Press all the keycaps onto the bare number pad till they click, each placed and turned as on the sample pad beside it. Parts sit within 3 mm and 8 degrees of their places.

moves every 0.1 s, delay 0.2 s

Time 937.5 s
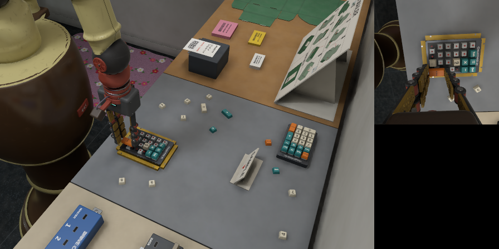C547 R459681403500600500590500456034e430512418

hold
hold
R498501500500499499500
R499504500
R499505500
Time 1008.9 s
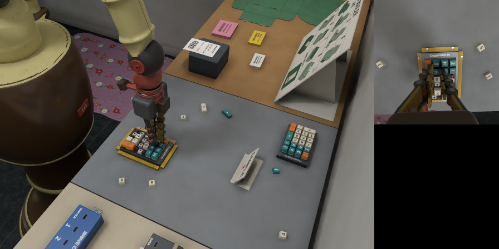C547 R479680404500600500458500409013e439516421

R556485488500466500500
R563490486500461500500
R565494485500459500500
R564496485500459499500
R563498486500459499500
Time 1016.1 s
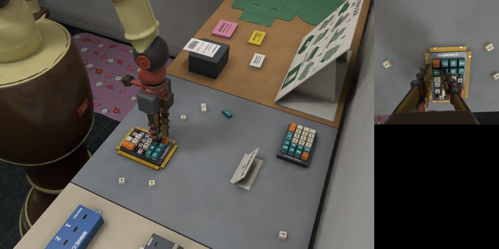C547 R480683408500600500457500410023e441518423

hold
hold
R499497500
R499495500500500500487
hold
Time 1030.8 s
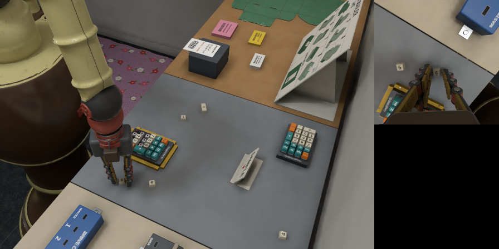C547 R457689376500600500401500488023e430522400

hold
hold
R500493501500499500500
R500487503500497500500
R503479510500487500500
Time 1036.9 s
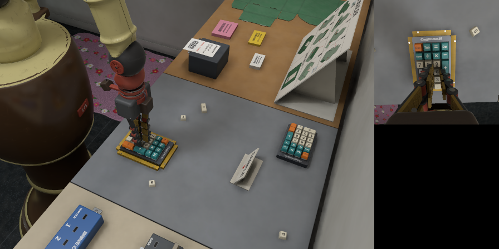C547 R468683404500600500457500410013e435516419

hold
R500492501500500500514
R503485505500499500500
R515483516499494500500
R527486529500489500500
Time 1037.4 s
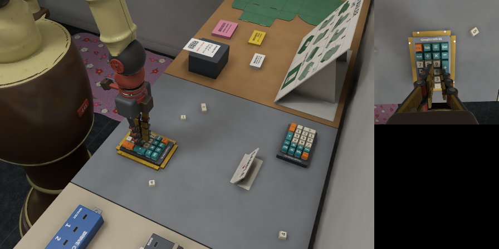C547 R468681404500600500457500410013e435515420

R536491538500486500500
R540497542500484500500
R541503543501483500500
R539508541501483500500
R530514532501484499500
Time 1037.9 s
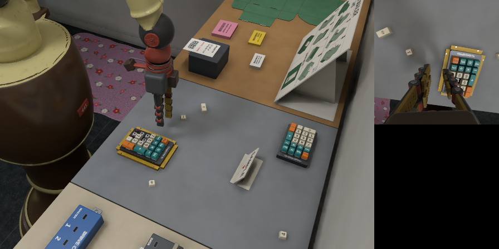C547 R486677422500600499479499402027e439513432

R520518522502487499500
R509516511502493499500
R502511503501498499500
R499505499
hold
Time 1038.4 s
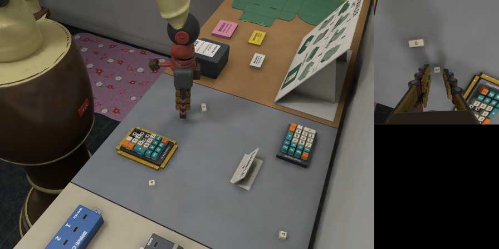C547 R498685435499600500501500400027e451522440

R499499500
hold
hold
R499502499
R499504499
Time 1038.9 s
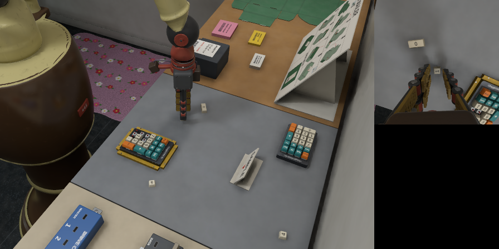C547 R498686435500600500501500400027e452523440

R499505499
R499504499
R498503500
R499501500
hold
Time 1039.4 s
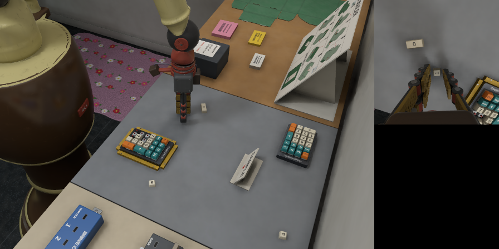C547 R498689435500600500501500400027e453525439

R499499499
R499499499500499500483
hold
hold
hold
hold
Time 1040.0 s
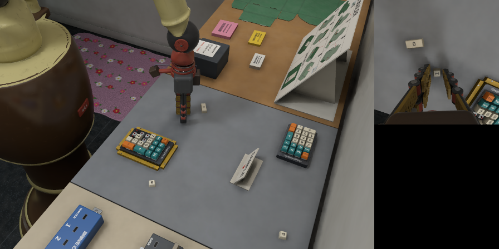C547 R498689435500600500502500400027e454526439

hold
hold
hold
hold
hold
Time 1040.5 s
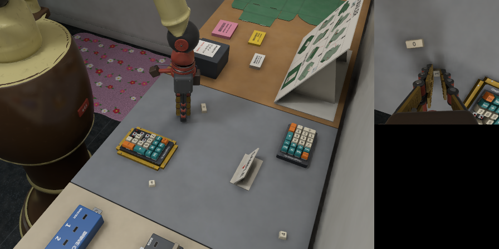C547 R498689435500600500502500400015e454526439

R499495499500501500500
R498490499500504500500
R496483497500514500500
R492479494500525500500
R485479490500534500500
R480482487500539500500
R477487485500541500500
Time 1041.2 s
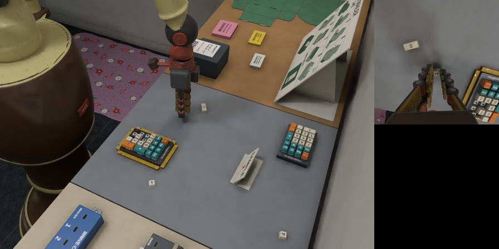C547 R496682433500600500474500403015e448519438

R476490484500541501500
R475494483500541501500
R475497483499541500500
R474498483499540500500
R474499483500540501500
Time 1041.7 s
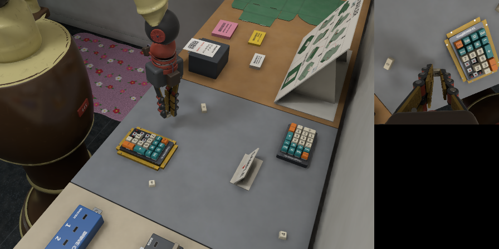C547 R484677425500600500414500449015e439513433

R474500483500541501500
R476502483499540500500
R481504487499536500500
R487505491499529500500
R492506496500517501500
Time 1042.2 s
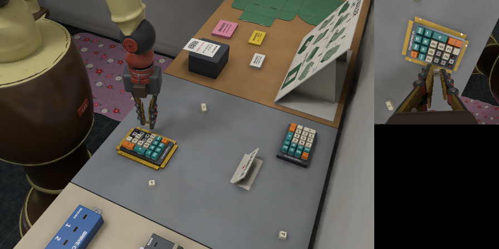C547 R471678417500600500401500516015e435512429

R496505499500506500500
hold
hold
R499498500500500500500
hold
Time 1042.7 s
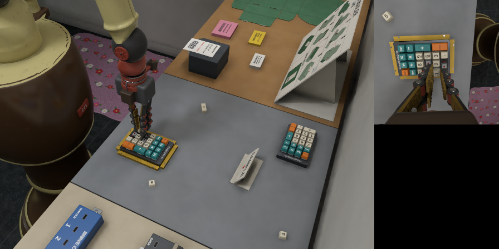C547 R468681414500600500410500543015e435514426

R500499499
hold
R499501499
R498503500
R499504500
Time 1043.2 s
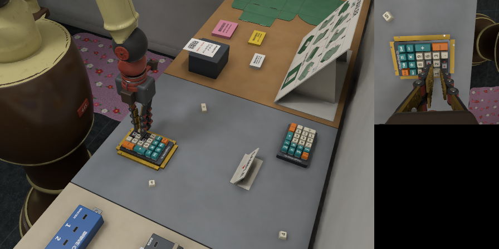C547 R468681414500600500410500543015e435514426

R499504500
R499504499
R499504499
R498504500
R498506500
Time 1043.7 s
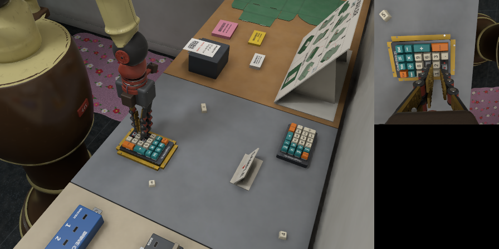C547 R468684414499600500410499543014e437516425

R498507500
hold
R498507500
R498506500500500500512
R499502500
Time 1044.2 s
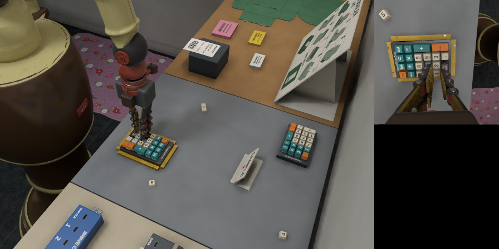C547 R468684414500600500410500543014e438516425

R499499499
R499498499
hold
hold
R498498500
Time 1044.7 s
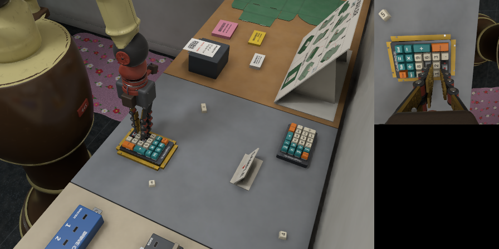C547 R468684414500600500410500543019e437516425

hold
hold
R500492498500501500500
R501485494500503500500
R504482480500512500500
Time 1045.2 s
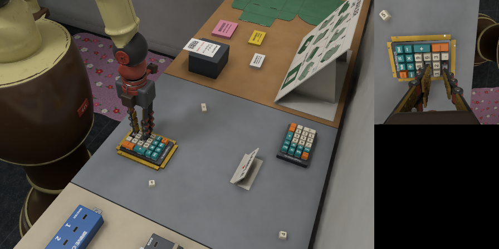C547 R468684414500600500410500543027e436515426

R508484464500523500500
R512489451500531500500
R513495445500535500500
R513502444500537500500
R513507446499536500500
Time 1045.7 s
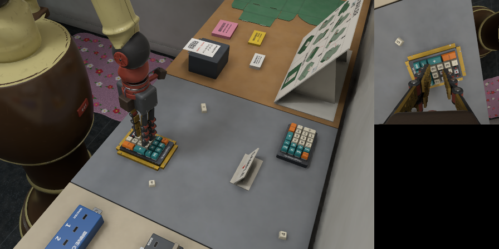C547 R472677397500600500432500573027e433514416

R510514457499532501500
R507518471499527500500
R503516486498516500500
R499511497498506500500
R498505502
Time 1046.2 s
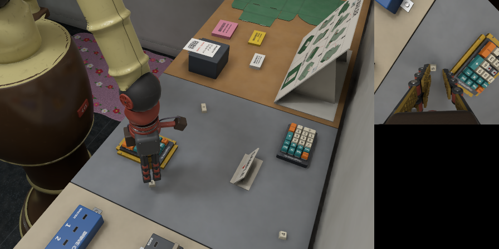C547 R478683374500600501484499599027e438523403

hold
hold
hold
hold
R500502501
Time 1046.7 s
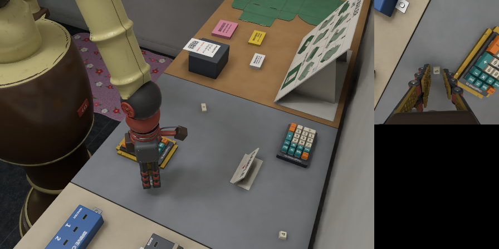C547 R478686374500600500486500599027e438524403

R500504501
R499505500
R499504500
R499503501
R500501501
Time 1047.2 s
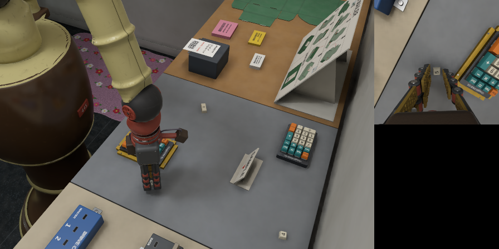C547 R478688374500600500486500599027e440526402

hold
hold
R499499500500500500483
hold
hold
hold
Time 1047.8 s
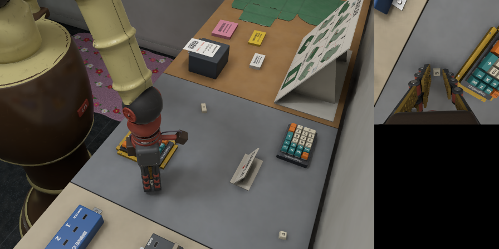C547 R478689374500600500486500599027e440527401

hold
hold
hold
hold
hold
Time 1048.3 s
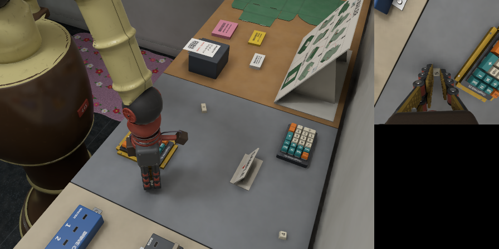C547 R478689374500600500486500599014e440527401

hold
R499492501
R499484503500497500500
R497474511500487500500
R494469522500477500500
R491475535500469500500
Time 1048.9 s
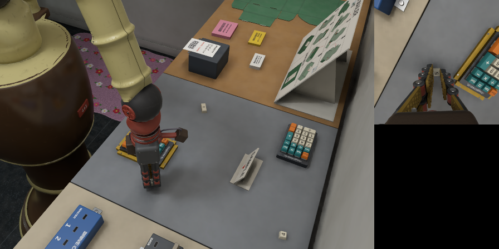C547 R478685374500600500482500598014e437522404

R489486547501465500500
R488496552501464501500
R488501551501464501500
R488504543501467500500
R490506533502473500500
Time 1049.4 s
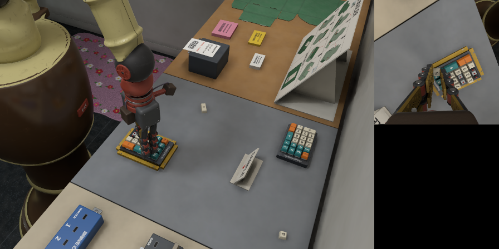C547 R473677396500600499429501570014e433513419

R494508518502484500500
R498509505
R499505500
R499501500500500500500
hold
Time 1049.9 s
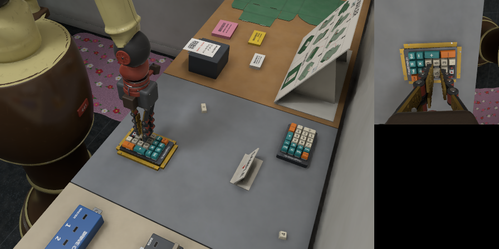C547 R470681408500600500410500543014e435515423

hold
R499501500
R499504500
R499504500
R499503500
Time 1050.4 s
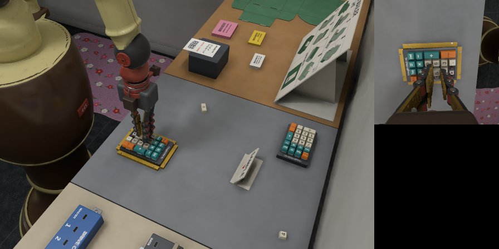C547 R470682408500600500410500543014e436515422

hold
R498500500500500500510
R498500500500500500505
hold
hold
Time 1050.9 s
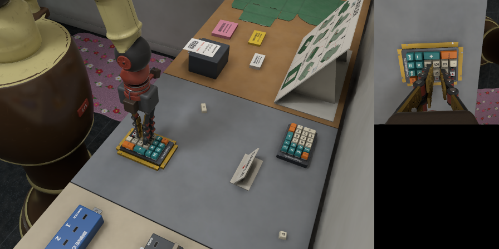C547 R470683408500600500410500543014e437516422

R499500499
R499498499
R499496499
hold
hold
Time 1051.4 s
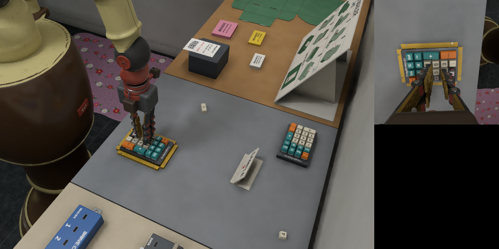C547 R470683408500600500410500543019e436516422

R499498500500500500487
hold
hold
R499499500
hold
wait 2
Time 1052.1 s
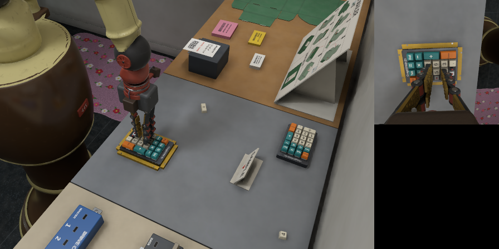C547 R470682408500600500410500543016e436515422

hold
R499499500
R499502500
R499505500
R498507500
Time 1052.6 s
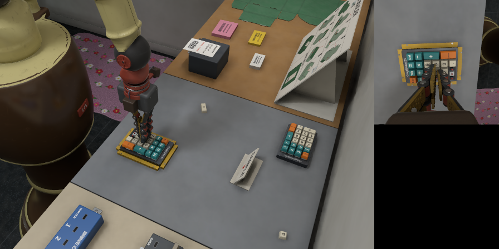C547 R470683408500600500410500543003e437516422

R498508500
R498508500
R497507500500500500507
R498502500
R498496500
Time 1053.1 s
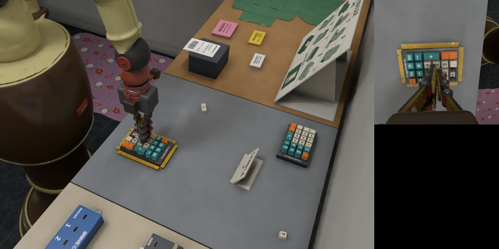C547 R470684408500600500410500543000e438517422

R498495500
hold
hold
hold
hold
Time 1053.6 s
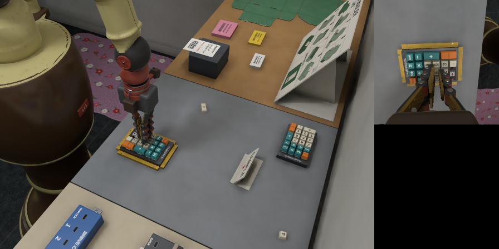C547 R470683408500600500410500543013e437516422

hold
R501491499500500500514
R505484496
R517482485500499500500
R531483474500498500500
R542487466501497500500
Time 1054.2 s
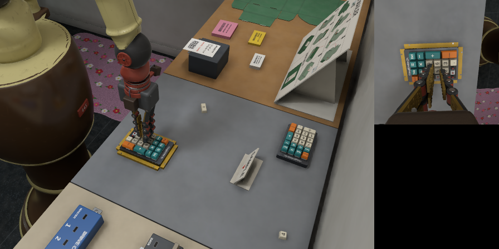C547 R472679407500600500410500543013e435513422

R547491463501497500500
R548494462500497500500
R548496462499497500500
R548497462499497499500
R548498462499497499500
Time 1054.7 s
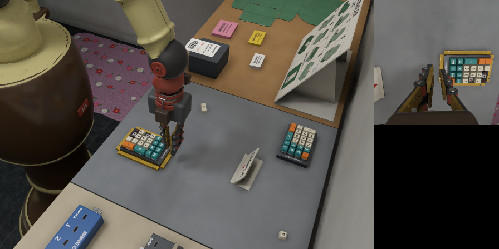C547 R493674390499600501408499539014e442518415

R548498462499497499500
R548499462499497499500
R548499462500497499500
R548499462500497499500
R548501462499497499500
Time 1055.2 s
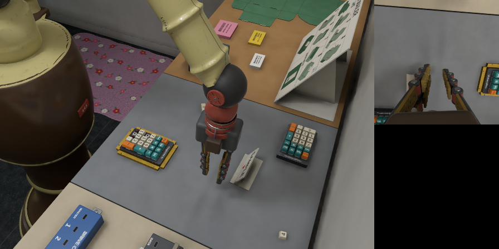C547 R523674366499600500405499533027e457535403

R547503463499497498500
R542507468499498498500
R537509472499498499500
R533511475499498499500
R528516479499498498500
